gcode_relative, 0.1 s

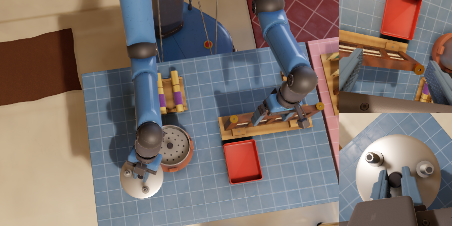R 592 -473 195, 31 -35 -88, -76 -65 0, 21. L 632 -32 266, 16 -28 -95, -29 -93 22, 94. Camera 697 -427 1485, -18 10 -98, 47 88 0

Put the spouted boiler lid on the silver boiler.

T1 G91 G1 X-7.9 Y20.4 Z2.2 A0.0 B0.0 C-1.6 S0.0
